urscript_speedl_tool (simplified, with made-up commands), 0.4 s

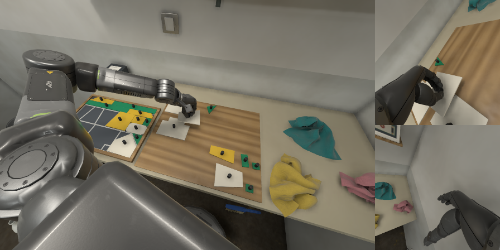R 583 -21 -29, 0 100 0, 89 0 45, 96, tips 15 -12 123, 21 106 124, 4 106 125, -13 107 122, -28 104 102. L 4 528 474, 0 100 1, -71 1 -71, 5, tips 16 -36 124, 24 -58 125, 6 -56 125, -10 -41 58, -21 -41 52. Base. Head 33 52. Camera 601, 0 79 61, 100 0 0

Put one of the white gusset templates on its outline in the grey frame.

right: speedl(in_tool([0.001, -0.003, -0.001, 0.00, 0.00, 0.00]), a=5)
right: rq_move(0)
right: set_thumb([0.000, 0.000, 0.000])
right: set_index([0.000, 0.000, 0.000])
right: set_middle([0.000, 0.000, 0.000])
right: set_ring([0.000, 0.000, 0.000])
right: set_little([0.000, 0.000, 0.000])
left: speedl(in_tool([-0.218, 0.167, -0.001, 0.01, -0.03, -0.92]), a=5)
left: rq_move(255)
left: set_thumb([0.000, -0.006, -0.003])
left: set_index([0.000, 0.002, 0.000])
left: set_middle([-0.001, 0.002, -0.002])
left: set_ring([-0.002, -0.002, -0.004])
left: set_little([0.000, 0.000, 0.000])
set_base([0.000, 0.000, 0.000])
set_head([0.00, 0.00])
